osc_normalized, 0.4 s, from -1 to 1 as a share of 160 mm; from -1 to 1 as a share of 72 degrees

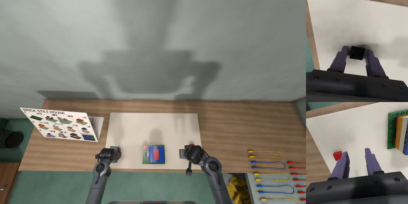R 199 -200 930, 0 0 -100, 1 100 0, 39. L 195 253 823, 0 0 -100, 100 -6 0, 45. Base. Head 0 68. Camera 217 0 1766, 37 0 -93, 0 -100 0

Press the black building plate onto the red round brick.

[0.000, 0.000, 0.000, 0.000, 0.000, 0.000, 0.17, 0.000, 0.000, 0.000, 0.000, 0.000, 0.000, 1.00, 0.000, 0.000, 0.000, 0.000, 0.000]
